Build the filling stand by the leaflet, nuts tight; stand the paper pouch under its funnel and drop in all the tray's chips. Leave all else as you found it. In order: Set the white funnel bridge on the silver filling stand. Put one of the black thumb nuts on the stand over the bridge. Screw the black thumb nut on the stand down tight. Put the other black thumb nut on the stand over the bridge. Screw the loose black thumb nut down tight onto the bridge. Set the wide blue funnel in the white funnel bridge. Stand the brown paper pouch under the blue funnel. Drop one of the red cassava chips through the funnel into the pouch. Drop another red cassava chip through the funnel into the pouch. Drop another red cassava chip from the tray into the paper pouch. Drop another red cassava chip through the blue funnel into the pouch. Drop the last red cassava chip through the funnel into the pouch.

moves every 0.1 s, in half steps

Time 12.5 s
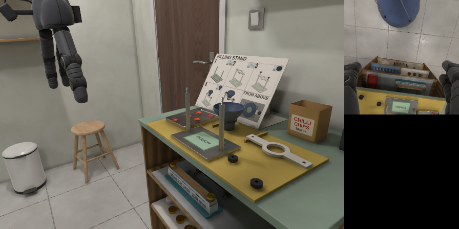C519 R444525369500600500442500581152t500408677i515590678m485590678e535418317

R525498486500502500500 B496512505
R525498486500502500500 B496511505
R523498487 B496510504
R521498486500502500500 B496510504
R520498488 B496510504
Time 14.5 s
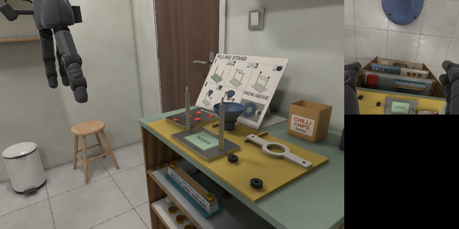C519 R444525369500600500442500581152t500408677i515590678m485590678e529423306

hold
R498496499
hold
hold
hold
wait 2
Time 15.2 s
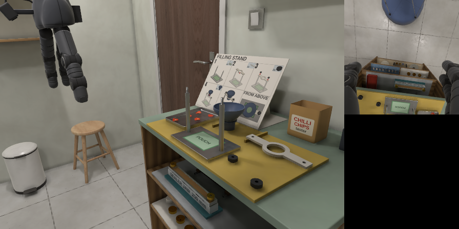C519 R444525369500600500442500581152t500408677i515590678m485590678e529423306

hold
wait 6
R531510505500490500500t500507500i500493500m500493500e503484461
R568524514500478500500t500512500i500488500m500488500e499460434
R594530519500472500500t500511500i500489500m500489500e493446424
R607534521501468498500t500509499i500490499m500490499e497462433
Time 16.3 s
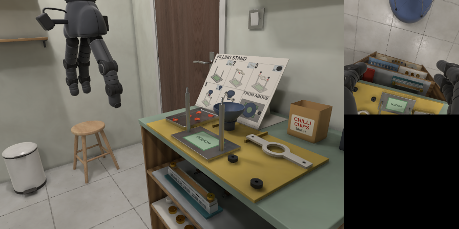C519 R460531372499600499429500570135t500420677i515578679m485578679e528415297

R615536523503466499500t500507499i500489499m500489499e509502441
R615538523503466499500t500506500i500489500m500489500e520532450
R615540523502466496500t500506500i500488500m500488500e523542462
R613538522502466496500t500507500i500487500m500488500e518538471
R611538521502466496500t500508500i500488500m500488500e515534476
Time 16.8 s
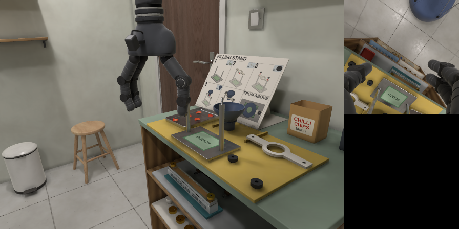C519 R491542378498600499410499544106t500431677i515559678m485560678e531420286

R610538523502466496500t500508500i500488500m500488500e514534482
R606536523502468496500t500509500i500488498m500488499e516542486
R605536520502468496500t500509500i500488494m500488494e515544492
R607536521502468496500t500510500i500488488m500488488e512534499
R609538522502466496500t500510500i500487485m500487484e507526508
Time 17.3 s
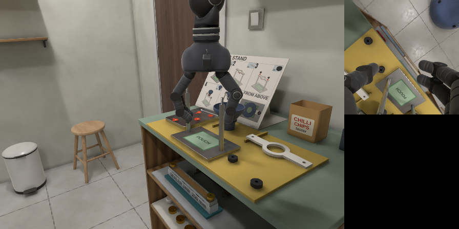C519 R521553384498600500401499514072t500445677i515539669m485539669e535429283

R610538523502466496500t500510498i500490488m500490488e506524514
R612538524502466496500t500512491i500497494m500497494e506526523
R612538524502466496500t500512485i500498498m500498498e505528528
R612538524502466496500t500512485e510548528
R613538522502466496500t500509495i500497499m500497499e510556532
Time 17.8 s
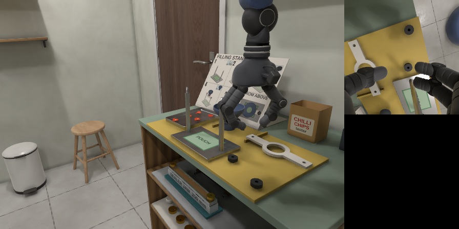C519 R552564390498600499402498482045t500464661i515532660m485532660e536436290

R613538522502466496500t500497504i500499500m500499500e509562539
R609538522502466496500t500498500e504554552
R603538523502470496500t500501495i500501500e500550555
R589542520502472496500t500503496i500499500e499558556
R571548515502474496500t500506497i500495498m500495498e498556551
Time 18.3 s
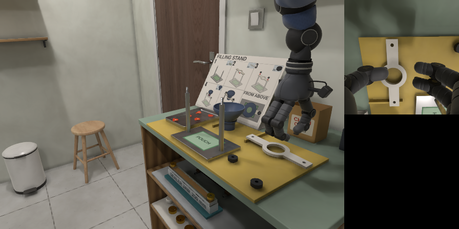C519 R580576395498600499411498454043t500465660i515531660m485531660e537449302

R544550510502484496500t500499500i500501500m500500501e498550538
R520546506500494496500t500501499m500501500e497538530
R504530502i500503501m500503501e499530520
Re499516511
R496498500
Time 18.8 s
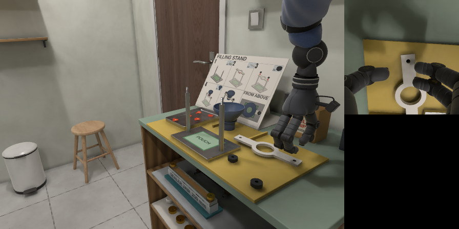C519 R585585397500600499414499450042t500467658i515531660m485531660e536456308

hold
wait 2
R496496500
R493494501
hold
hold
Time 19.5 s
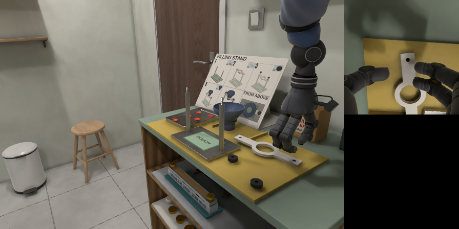C519 R585585397500600500414500450042t500467658i515531660m485531660e536456307

hold
R483492502502490501500
R470488505502482501500
R468486505501480498500
R472488505500484500500e501508498
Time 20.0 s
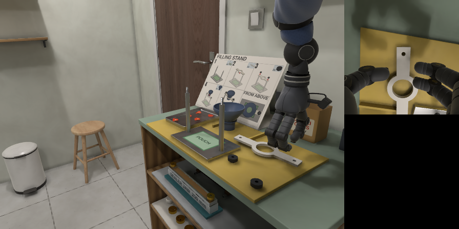C519 R579583398500600500420500440042t500467658i515531660m485531660e536454306

R485492503500490500500
R496496500
hold
hold
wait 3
R496496498
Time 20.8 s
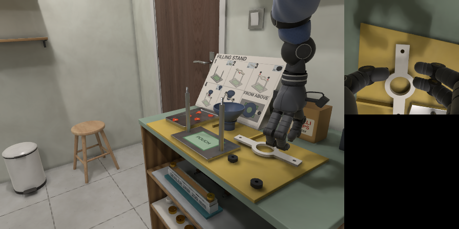C519 R579583398500600500422500438042t500467658i515531660m485531660e537455305

hold
hold
hold
R500520500
R500544500
R501548498
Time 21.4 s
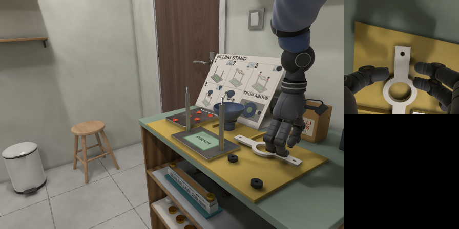C519 R579589398499600500422500438042t500467658i515531660m485532660e537458306

R500532500
R498514499
hold
hold
hold
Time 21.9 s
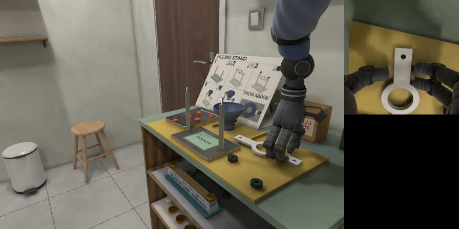C519 R579593398500600500422500438042t500467658i515531660m485532660e537460307

R496506500
R495516502
R496512500498498499500
hold
R496496500500500500500
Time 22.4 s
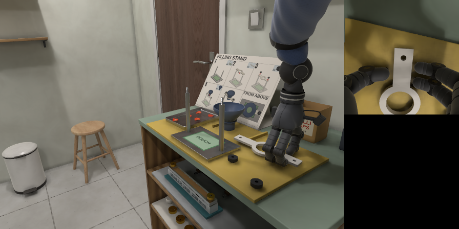C519 R579595398500600500422500437042t500467658i515531660m485532660e537462308

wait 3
R497498501
R497500501
R498496499
R496496498
hold
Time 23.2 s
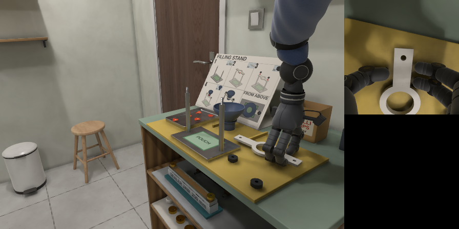C519 R579596398500600500422499437042t500467658i515531660m485532660e537462308

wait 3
Rt500502500m500499500
Rt500506500i500495500m500495500
hold
Rt500504500i500495500m500495500
Rt500502500i500495500m500495500
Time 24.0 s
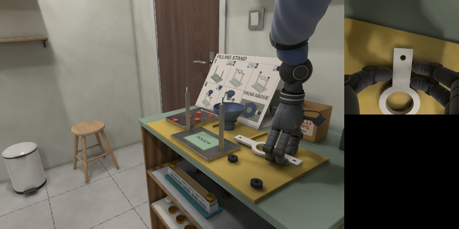C519 R579596398500600500422500437032t500473658i515527660m485527660e537462308

Rt500502500i500495500m500495500
Rt500498500i500501500m500501500
Rt500504497i500496498m500496498
Rt500511494i500491496m500491496
Rt500515493i500488495m500488495
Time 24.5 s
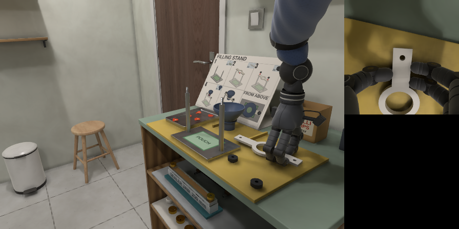C519 R579596398500600500422500437027t500474657i515524659m485524659e537462308

Rt500513494m500489495
Rt500514494i500487495m500487495
hold
Rt500514494
hold
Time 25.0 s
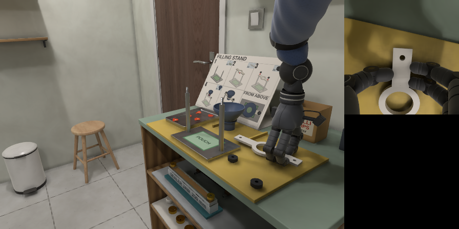C519 R579596398500600500422500437026t500475658i515523659m485523659e537462308

hold
R496486500
R495470502
R490448506
R481428510500502500500
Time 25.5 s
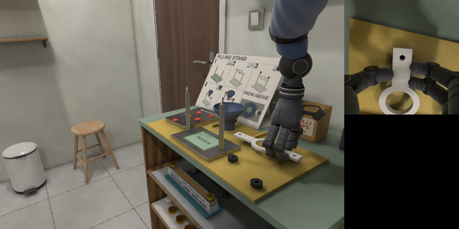C519 R578590399500600500422500437026t500475658i515523659m485523660e537459307

R467412519500504500500
R457402525500506500500
R450398530499506502500e490454515
R445398534499506502500e487450520
R443400535497506501500
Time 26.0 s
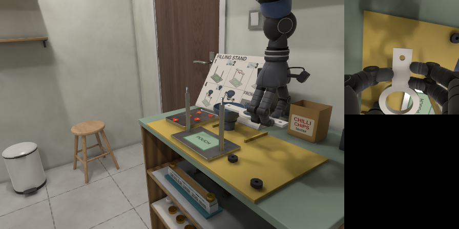C519 R567565406500600500419500441026t500475658i515523659m485523660e535446306

R437402532497506501500
R429410530499506502500e481446522
R421420528499506502500e478438520
R416436525499508502500e481454522
R415454523499506502500e484468521
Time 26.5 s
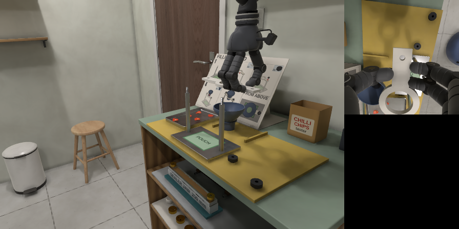C519 R548543414500600500416500446026t500475658i515523659m485523660e531431309

R423472520499504502500e482468525
R430486517499504502500e485476524
R441500514e492494519
R457514509500502500500e499510515
R475516505
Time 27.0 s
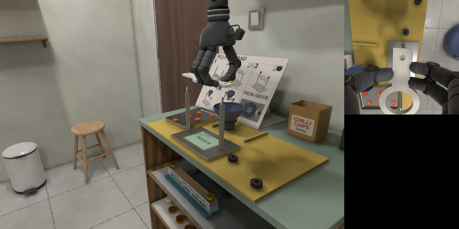C519 R532542418501600499414500449026t500475658i515523659m485523660e527425314

hold
hold
hold
hold
R496502500
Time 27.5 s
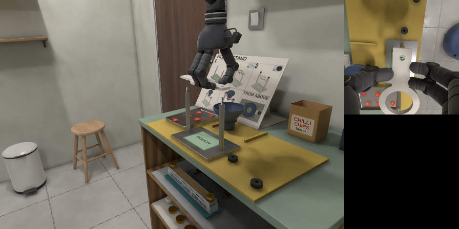C519 R531543418500600499414500449026t500475658i515523659m485523660e528426314

R496508498
R496510498499500497500
R498510499
R496510500499502497500
R496510500
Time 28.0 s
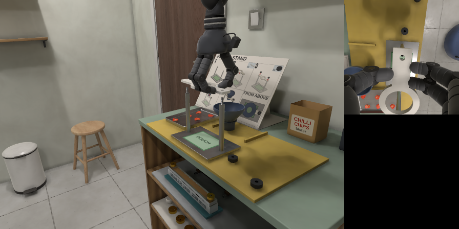C519 R531546418502600499414501450026t500475658i515523659m485523660e528427315

R496510500499500497500
R496510498
R496506498
hold
hold
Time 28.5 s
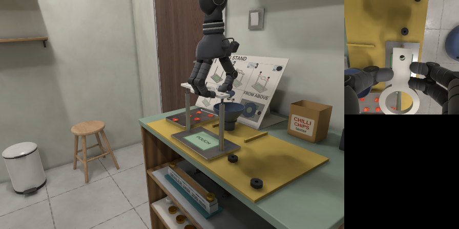C519 R531549418503600498414502450026t500475658i515523659m485523660e528429316

hold
R497496501501500498500
R497498501
R498502499499500497500
R498506499
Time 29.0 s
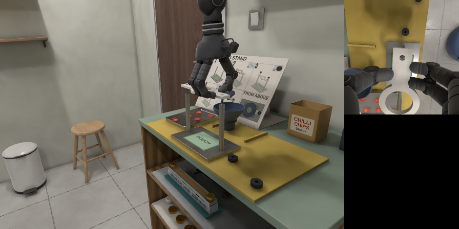C519 R531550418504600498414503450026t500475658i515523659m485523660e528429316

R496508500
R496508500
R498506499
R498506499
R496508498
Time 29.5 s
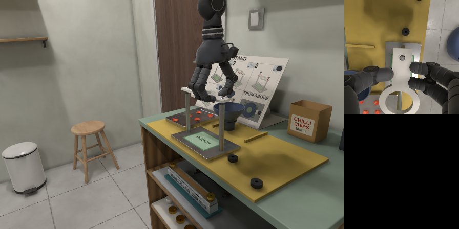C519 R531553418504600498414503450026t500475658i515523659m485523660e528430317

R496508500
R497508501
R497508501
R496504498
R496500498
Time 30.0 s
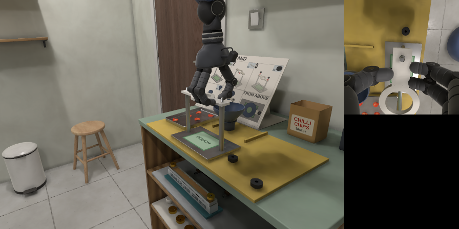C519 R531555418504600498414503450026t500475658i515523659m485523660e528432318

R498496499
hold
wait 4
R496498500t500511495i500491497m500490496
Rt500505504i500497505m500497505
Rt500478520i500527520m500526520
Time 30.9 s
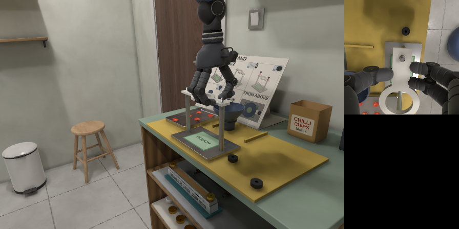C519 R531555418504600498414503450027t500474659i515523661m485523661e528432318

Rt500447521i500551521m500548521
Rt500442512i500561510m500560510
Rm500540500
Rt500483496
R496494498t500491497i500507498m500509498
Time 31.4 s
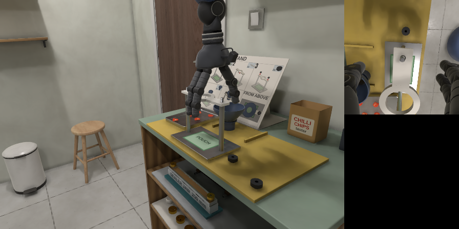C519 R531555418504600498414503450150t500414678i515587679m485585679e528432318

hold
hold
R503494490t500508500i500494500m500494500
R508490481t500512500i500488500m500488500
R511488474t500512500i500489500
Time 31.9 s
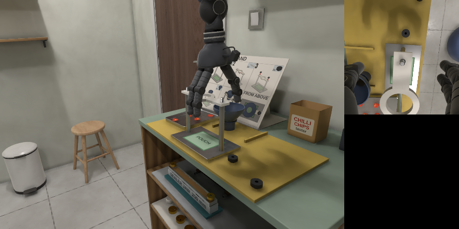C519 R532554416504600498414503450144t500416677i515583679m485583679e529432315

R512490470t500509499i500490499m500490499
R516496466t500507500i500489500m500490500
R519500465500502500500t500505500i500489500m500489500
R518508466501510503500t500505500i500488500m500489500
R513514471503518504500t500506500i500489500m500489500
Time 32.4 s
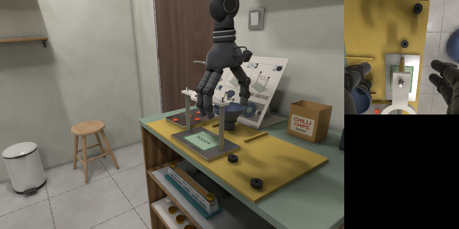C519 R537555407503600498412502453116t500428677i515566678m485567678e532433306

R511522474503524504500t500507500i500489500m500489500
R511528476503526504500t500508500i500488500m500489500
R507532479503526504500t500509500i500488500m500489500e511528479
R506534480503524504500t500509500i500488500m500489500e510528481
R505536482503520504500t500509500i500488500m500488500e511532479
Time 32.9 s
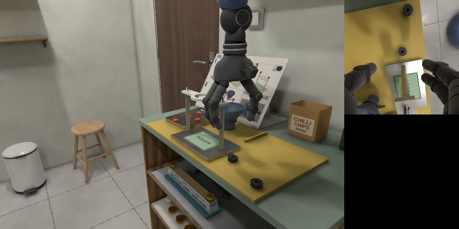C519 R540563402500600500403500474086t500440677i515548678m485550678e535439299

R506536485503518504500t500509500i500488500m500488500e510534485
R504532488504518502500t500509500i500488500m500488500e508528484
R503532490504518502500t500511500i500489500m500488500
R501528489504518502500t500512500i500495500m500494500
R501526489504516502500t500512500i500496500m500494500
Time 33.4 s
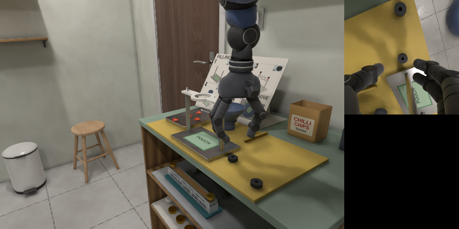C519 R542573398497600503400498491054t500456677i515532678m485533678e537446295

R499524493504514502500t500512500
R500522496504510502500t500503499i500496499m500495499
R499520497502506501500t500510497i500491498m500491498
R498518499t500503499i500499499m500498499
R497516501t500509498i500496499m500496499
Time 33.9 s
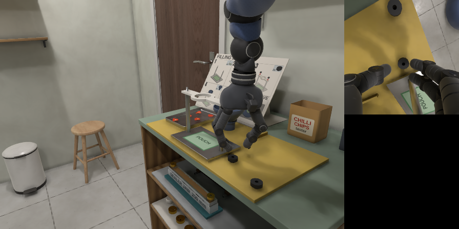C519 R543580397496600505400496499033t500469675i515525677m485525677e539451293

R497512501t500499501i500505501m500505501
hold
R496498498
Rt500499501
hold
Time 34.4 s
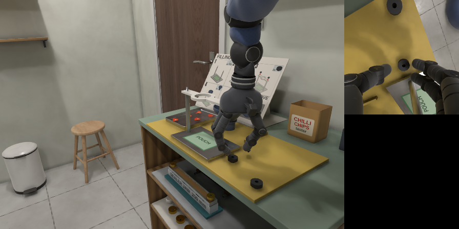C519 R543582397496600505400496499039t500469676i515530678m485530678e539453293

R497500501
R497518501
R496534503
R496536503e500518518
R496524503
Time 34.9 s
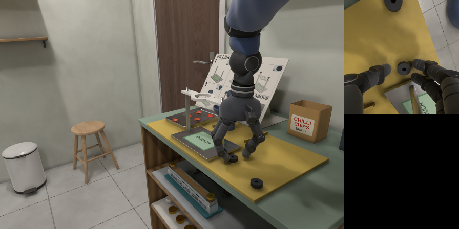C519 R542588398496600505400496499039t500469677i515530678m485530678e539455295

R496510500
hold
hold
hold
Rt500504500i500496500m500496500
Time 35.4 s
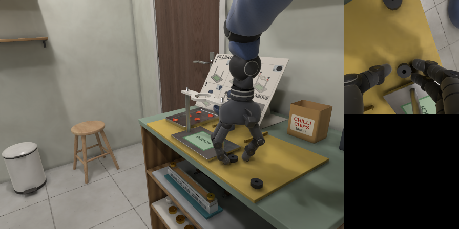C519 R542590398496600505400496499038t500469677i515530678m485530678e539456296

Rt500505500m500495500
Rt500505500i500496500m500495500
Rt500505500i500496500m500495500
Rt500505500i500496500m500495500
Rt500505500i500496500m500495500
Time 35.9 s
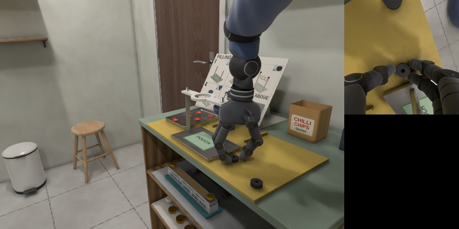C519 R542590398496600505400496499023t500477677i515523678m485522678e539456296

Rt500505500i500496500m500495500
Rt500500499i500496500m500500499
Rt500499500i500496501
Ri500496501
Ri500495500
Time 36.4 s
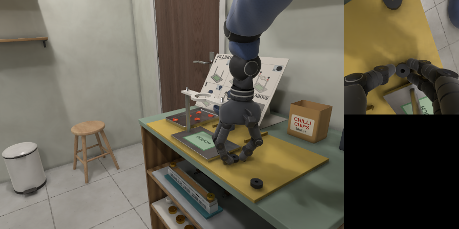C519 R542590398496600505400496499021t500477677i515518679m485522677e539456296

Rt500504499i500498499m500498500
Rt500509497i500496497m500495499
Rt500508497i500497498m500496499
R498494499t500505498
R499474497498496499500t500505498i500495498m500496499
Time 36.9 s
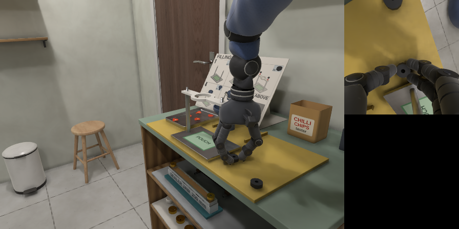C519 R542589398496600505400496499018t500479676i515518678m485521677e539456295

R501448494498488499500t500506498i500494498m500495499
R504422497501464498500t500507498
R505406503501442498500t500506498
R502396508498432499500t500507497i500493498m500494498e485432515
R502392513496430498500t500509497m500493498e481426524
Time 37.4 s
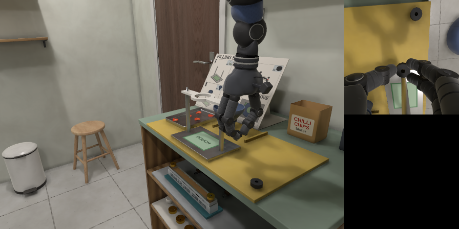C519 R544567398496600504410498456017t500479676i515518678m485521678e537443294

R500386516496430498500i500492497m500492497e479428527
R498388517498430499500t500509497e478432524
R494404520498430499500t500510497i500491497e476436528
R491426520499428497500
R484448526499428497500
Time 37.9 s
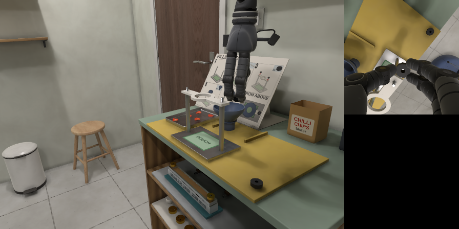C519 R543543403496600500457499410017t500480676i515518678m485520677e531425299

R478466529499430497500
R467476544499430497500
R456482556499430497500
R446484575501430498500
R437488589501430498500e471500589
